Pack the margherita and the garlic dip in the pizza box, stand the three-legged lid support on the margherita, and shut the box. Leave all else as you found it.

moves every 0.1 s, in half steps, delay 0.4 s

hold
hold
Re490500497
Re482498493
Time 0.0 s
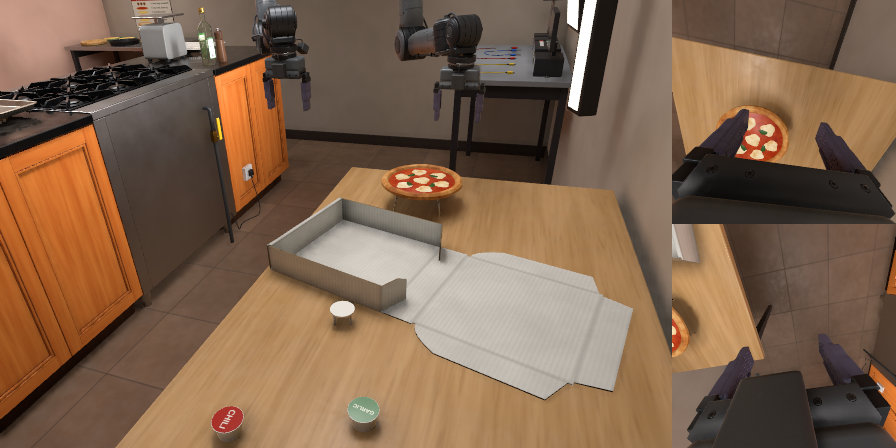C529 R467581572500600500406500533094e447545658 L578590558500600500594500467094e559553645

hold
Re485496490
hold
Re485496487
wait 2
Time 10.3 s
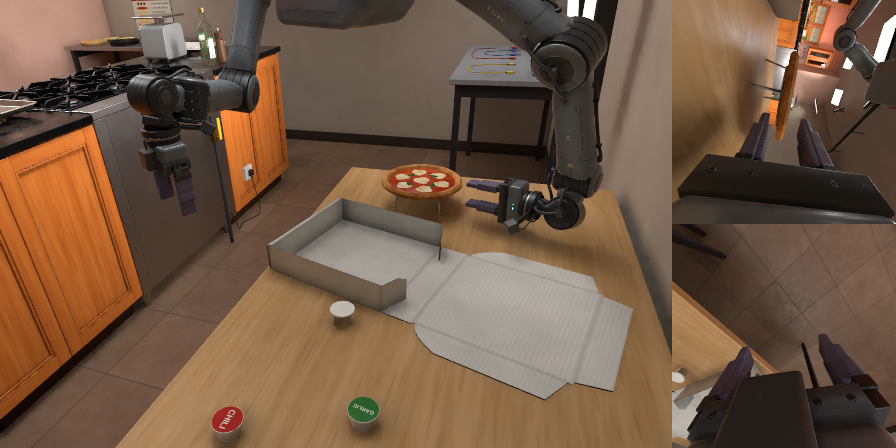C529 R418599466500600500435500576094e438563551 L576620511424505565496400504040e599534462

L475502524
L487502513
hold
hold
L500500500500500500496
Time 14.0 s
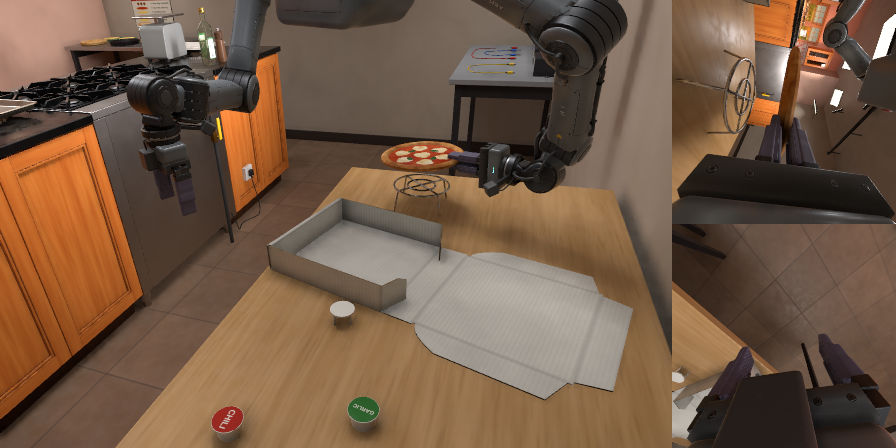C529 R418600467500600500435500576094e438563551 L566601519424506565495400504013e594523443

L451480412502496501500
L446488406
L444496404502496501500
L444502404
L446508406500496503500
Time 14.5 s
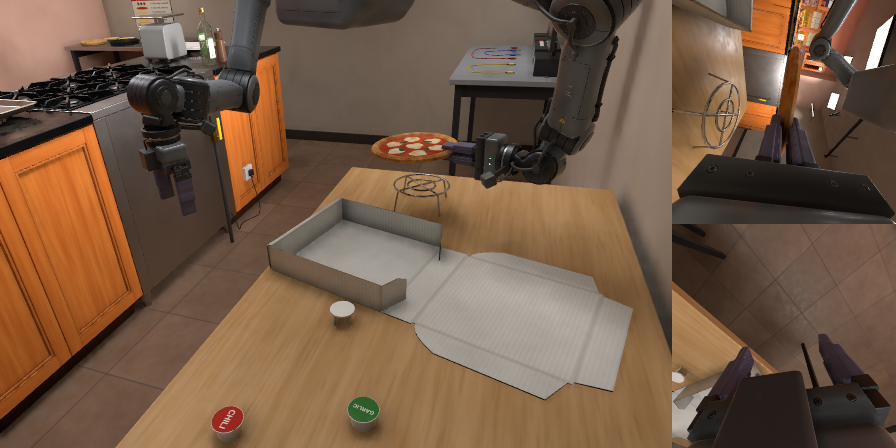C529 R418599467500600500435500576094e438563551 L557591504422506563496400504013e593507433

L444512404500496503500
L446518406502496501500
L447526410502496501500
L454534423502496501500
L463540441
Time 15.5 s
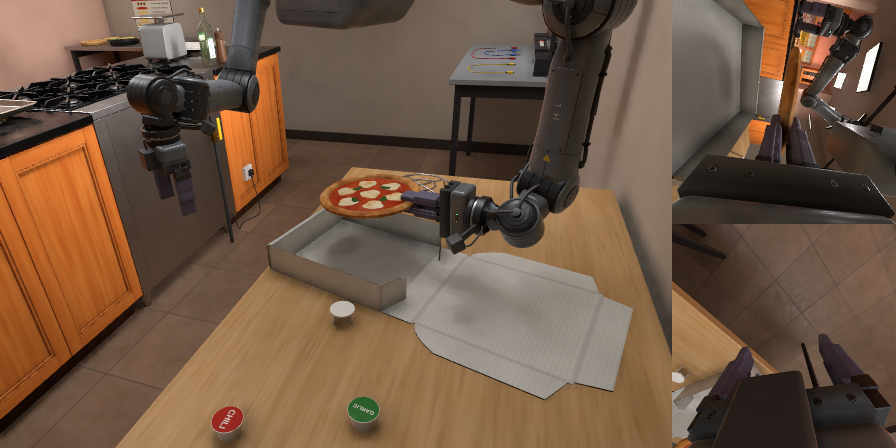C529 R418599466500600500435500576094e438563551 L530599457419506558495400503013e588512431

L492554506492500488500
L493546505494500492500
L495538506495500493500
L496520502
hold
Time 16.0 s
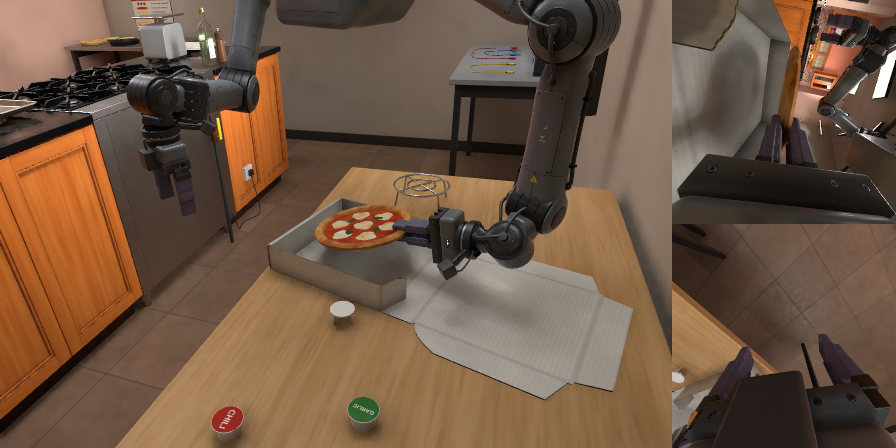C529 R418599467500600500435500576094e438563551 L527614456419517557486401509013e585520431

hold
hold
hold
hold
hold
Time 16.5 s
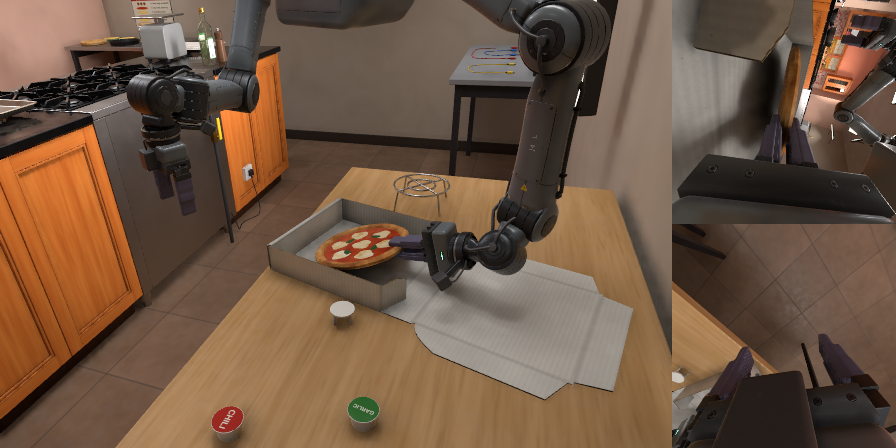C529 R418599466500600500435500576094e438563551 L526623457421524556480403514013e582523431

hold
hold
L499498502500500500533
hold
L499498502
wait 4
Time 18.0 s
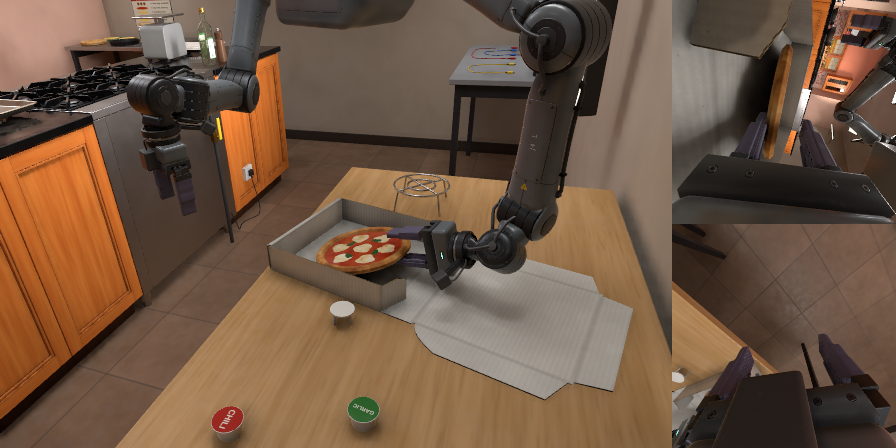C529 R418600467500600500435500576094e438563551 L526623457421525556480403514046e582523431

L497516503484500476500
L504512498488500483500
L516504490
L527500483500500497500
L528500479
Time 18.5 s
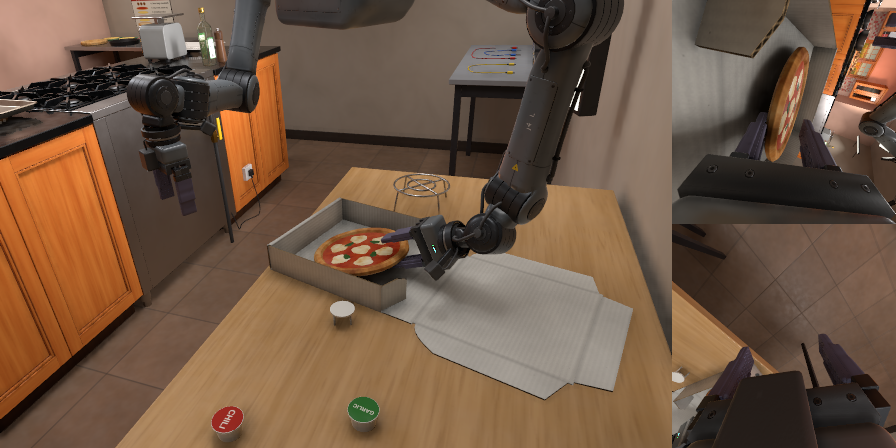C529 R418600467500600500435500576094e438563551 L524627458427547550462412527046e582514427

L525500482
L524500484
L519500487
hold
hold
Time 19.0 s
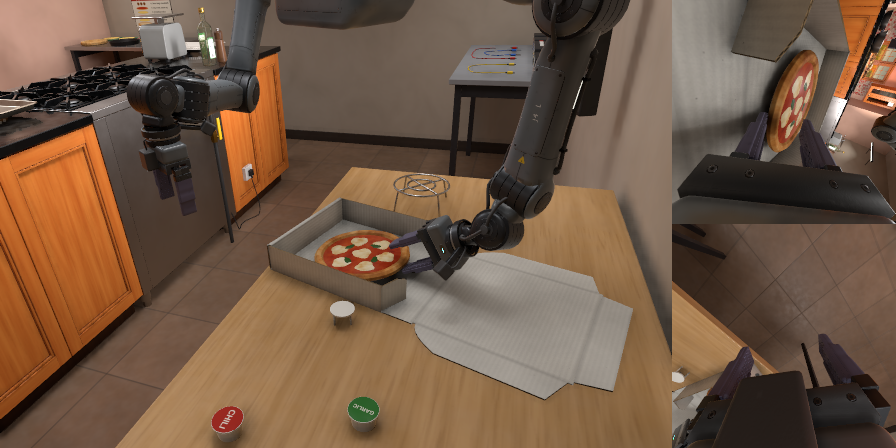C529 R418599466500600500435500576094e438563551 L529628455430553549457415530046e584511427

hold
hold
L504480498
L507458495
L512438492
L512422492498502499500
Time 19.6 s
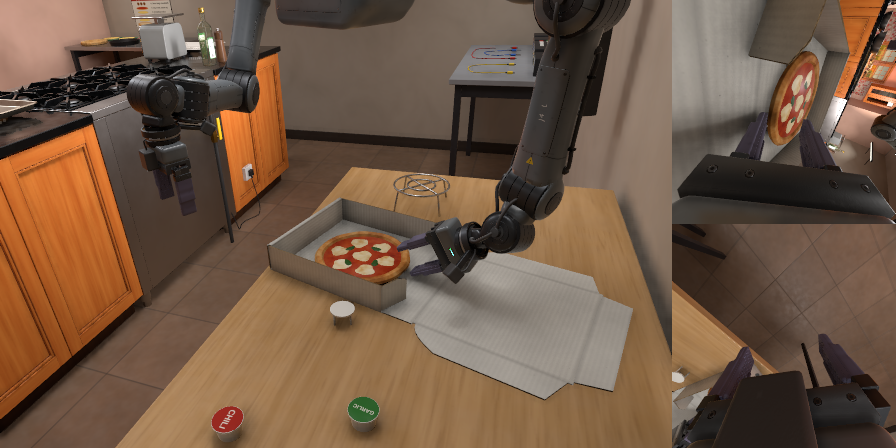C529 R418599467500600500435500576094e438563551 L532628453430553549456415530046e584510427

L509424489496506499500
L503436484491510498504
L494454469484520494500
L485468449475530492507
L474480421469538490500
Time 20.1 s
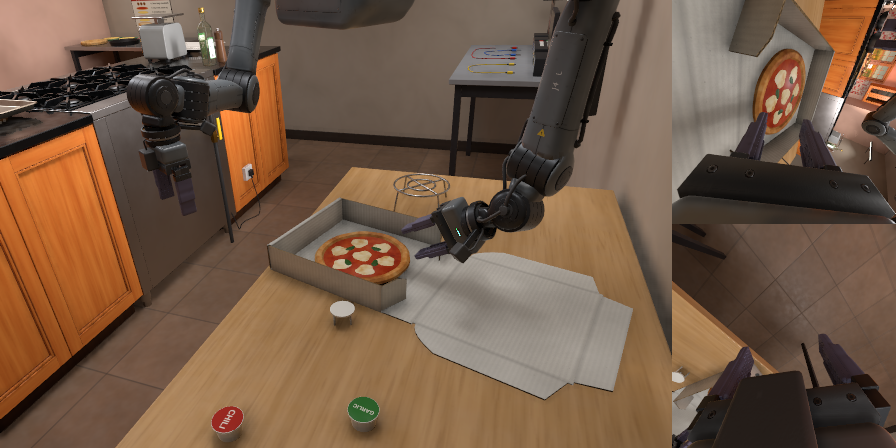C529 R418599467500600500435500576094e438563551 L534615451431554549456416531046e589497427

L467488402466540488510
L461496390465540489500
L461502387468540489500
L461506387468538489500
L459510386468536489500
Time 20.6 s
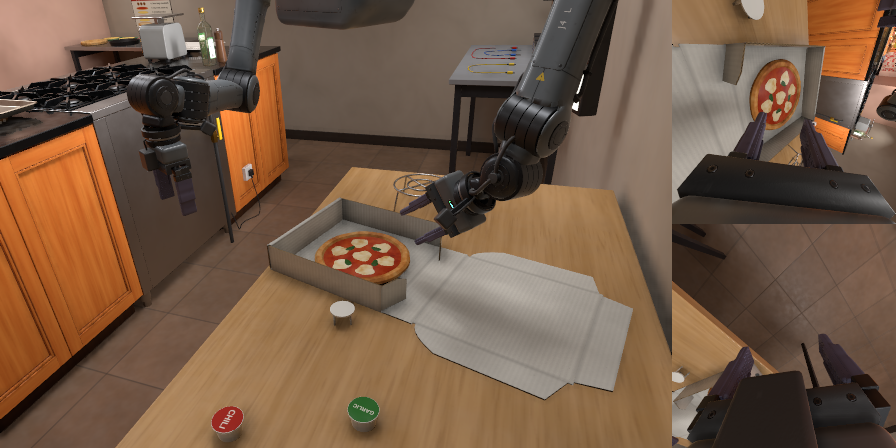C529 R418600467500600500435500576094e438563551 L532603439446567551461426556053e592484429

L459516386468536489500
L458518385468538489503e418558461
L459524383466538488500
L459528386466538488500
L466536399469536487500
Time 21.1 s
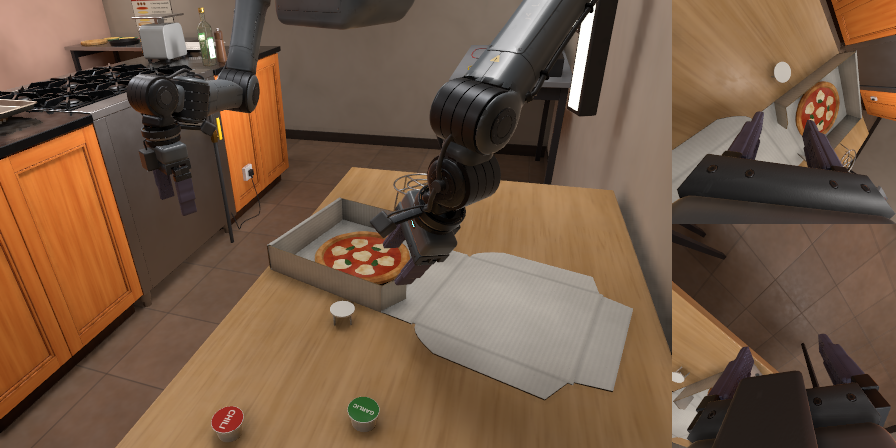C529 R418599466500600500435500576094e438563551 L521603408471586541482453586056e583496422

L470540413471532489500
L478542432474528491500
L484544450478524492500
L491544467481518495500
L494538479485514496500
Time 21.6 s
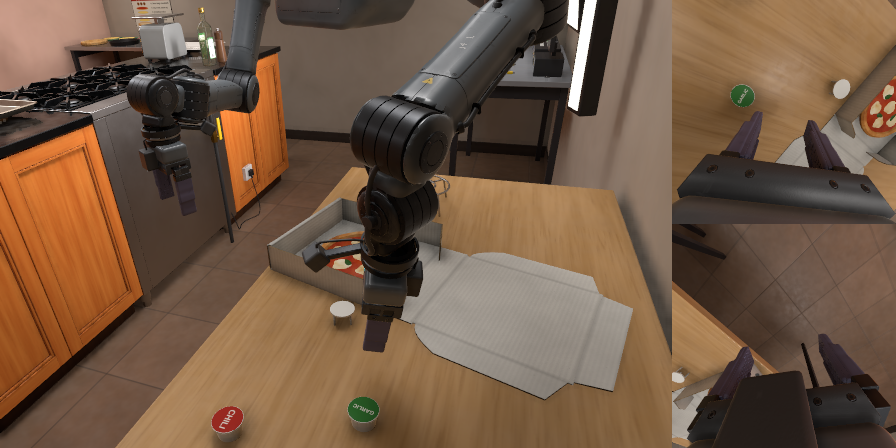C529 R418599466500600500435500576094e438563551 L510610377491598520512481597059e559509414

L499524492490508497500
hold
L501502498
hold
hold
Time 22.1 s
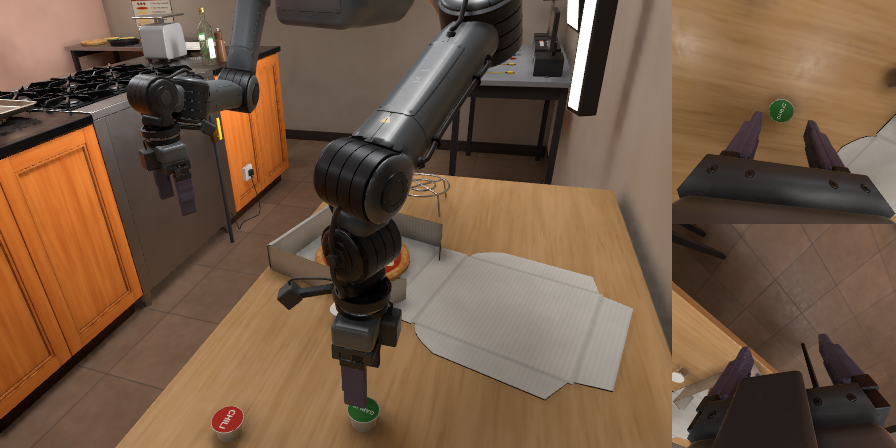C529 R418599467500600500435500576094e438563551 L506620365500600502532498595059e547515413

hold
hold
hold
L502502501
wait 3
L500516497
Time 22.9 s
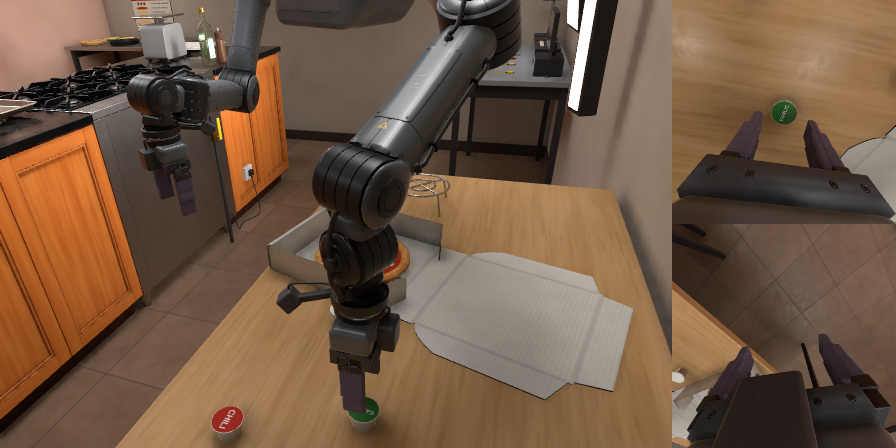C529 R418599466500600500435500576094e438563551 L506621364500600500533500594059e547515413

L501532498
L500544503
L502548501
L500544500
L498534499
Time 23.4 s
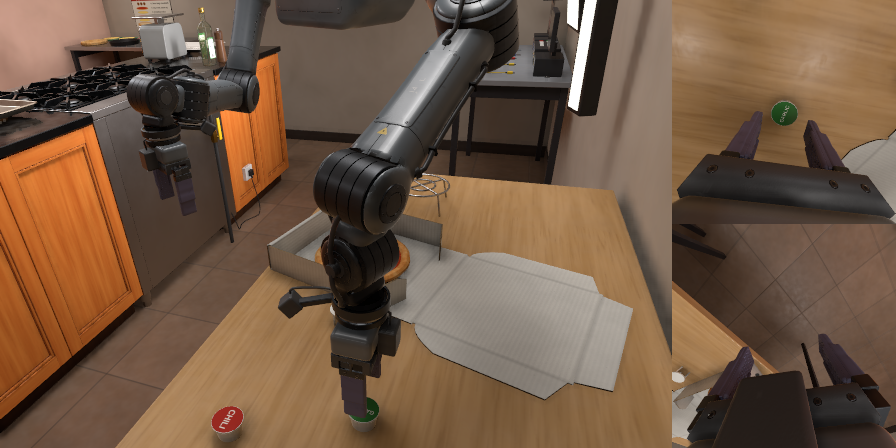C529 R418599466500600500435500576094e438563551 L506624364500600500533500594059e546516413

L501518498
hold
L501500498
hold
L499500502500500500497
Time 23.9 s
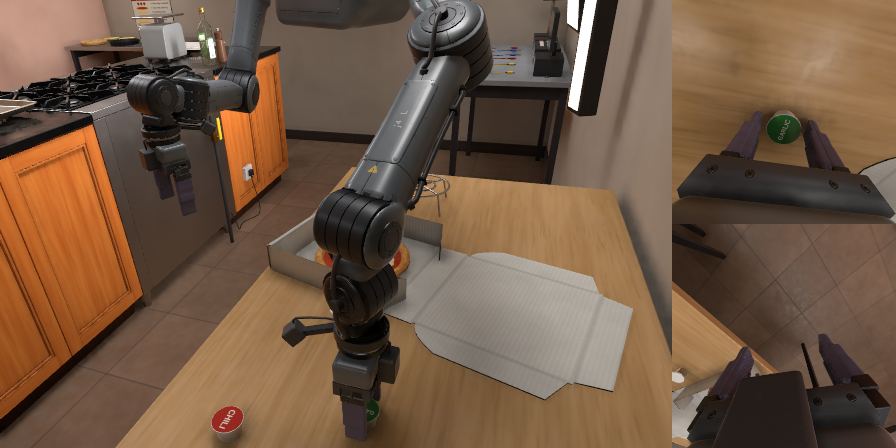C529 R418599467500600500435500576094e438563551 L506635364500600500533500594059e539522415

hold
L500500503
L500488503
L500474500
L501454498
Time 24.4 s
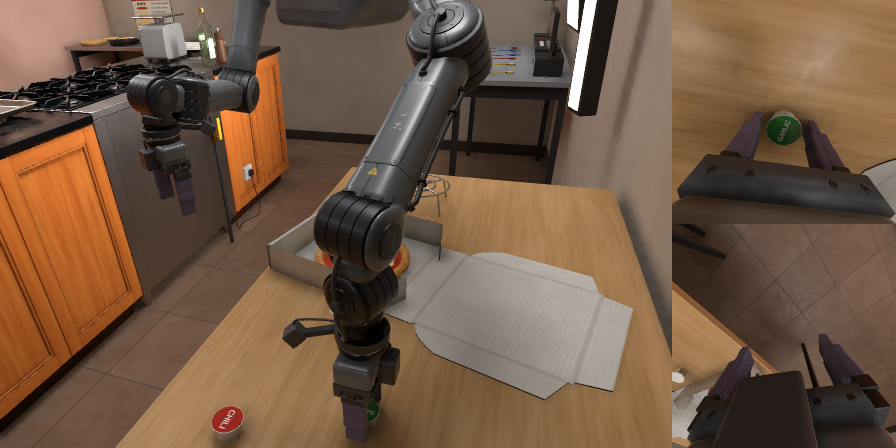C529 R418599467500600500435500576094e438563551 L506635364500600500533500594059e539523415

L500440500500500500497
L500436497
L500438500502500501497
L499450502
L500466500501500498497
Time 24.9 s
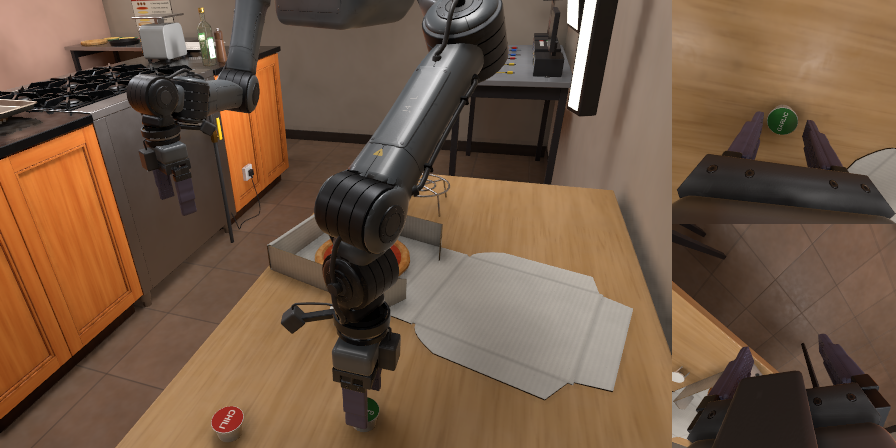C529 R418599467500600500435500576094e438563551 L506628365500600499533500594053e543519414

L500484500
L500496500500500500497
hold
L500502500500500500497
hold
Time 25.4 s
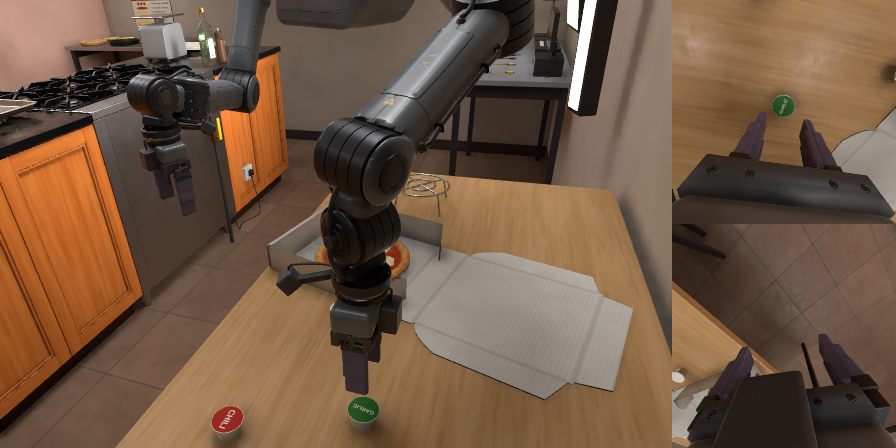C529 R418600466500600500435500576094e438563551 L506614364500600500533500594047e551511412

L499500502500500500497
hold
L500500500500500500497
hold
L500498500500500500497
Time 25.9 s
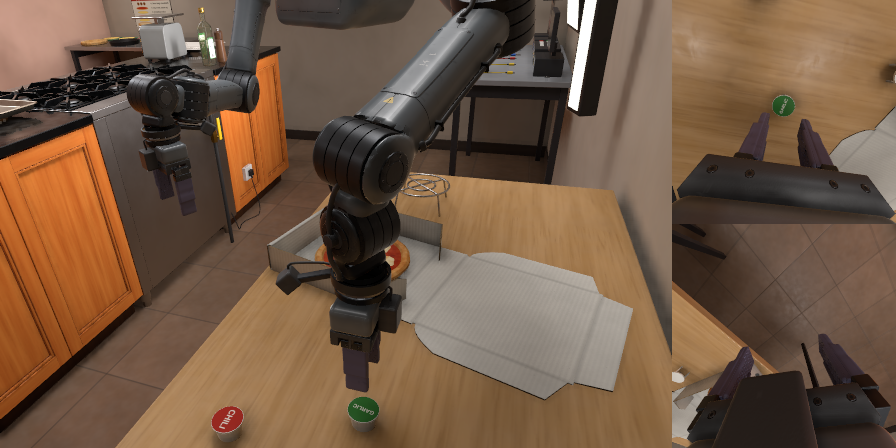C529 R418599466500600500435500576094e438563551 L506614364500600500533500594038e551511412

L499484507500498500500
L494468516500494500500
L493462528500492500500
L488464542500492500500
L483466564500488500500
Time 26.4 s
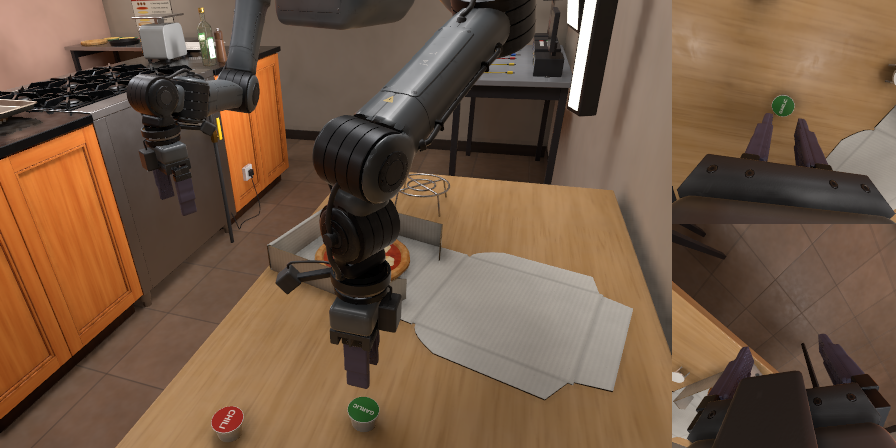C529 R418599467500600500435500576094e438563551 L506614365500600500533500594032e551511412

L475470586500486500497
L470476605503486500500
L467482615503486500500
L465488621500484500500
L465494624500484500500
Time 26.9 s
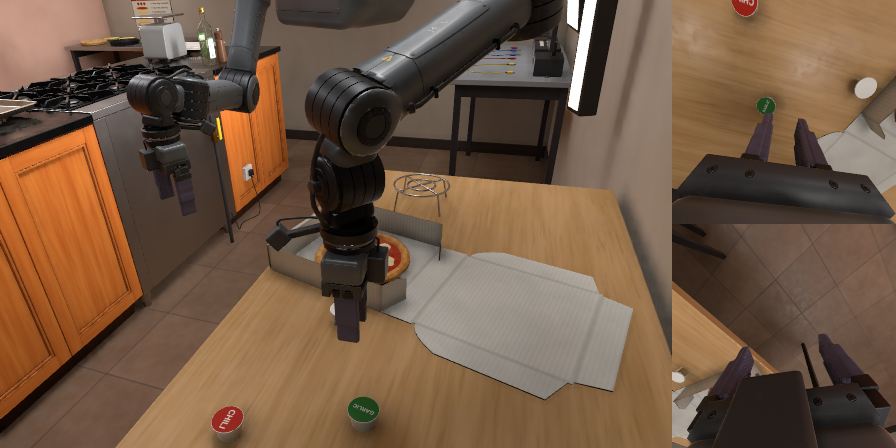C529 R418599466500600500435500576094e438563551 L503604377500600499524501597032e559507413

L466500623503486500500
L465502621503486500500e471518494
L465506621502486501500e454512490
L465510621500484500500e435506485
L465516621500484500500e413502483
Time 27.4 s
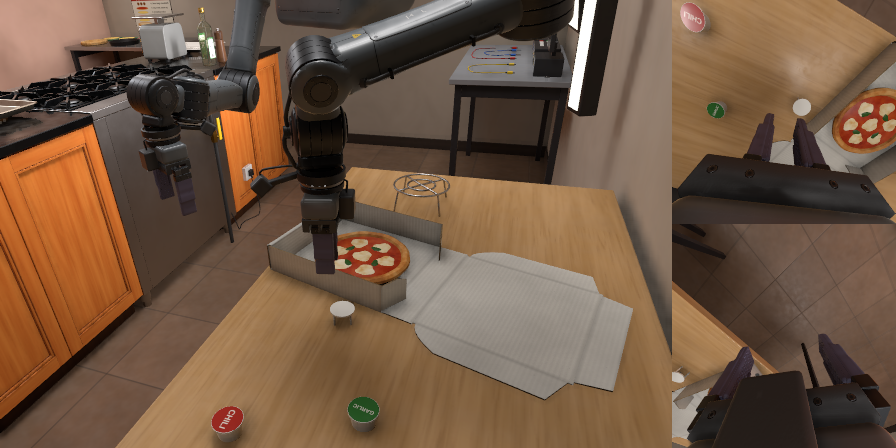C529 R418599467500600500435500576094e438563551 L494600410500600499510501599029e563507414

L464524618500484500500e404512488
L469534609503484500500e400520498
L474542598503484500500
L481548570500486500500
L490552544500488500500
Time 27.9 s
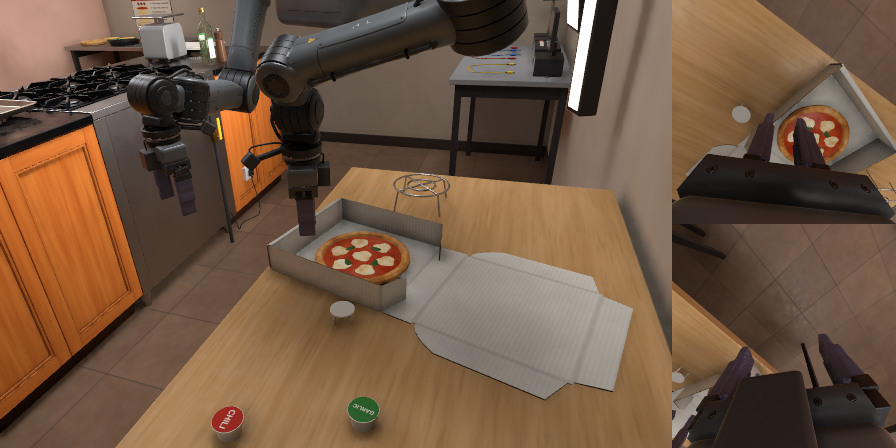C529 R418600467500600500435500576094e438563551 L484603444500600499496501600029e547510411

L495562519
L498576506500498500500
L500574503
L499562502
L498546499
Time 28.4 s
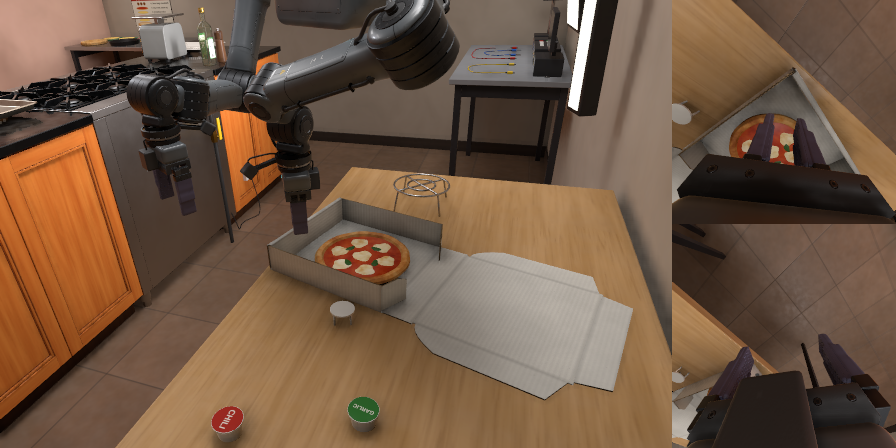C529 R418599467500600500435500576094e438563551 L479616465500600500483500599029e527520414

L501532498
L501518498
L500506500500498500522
hold
hold
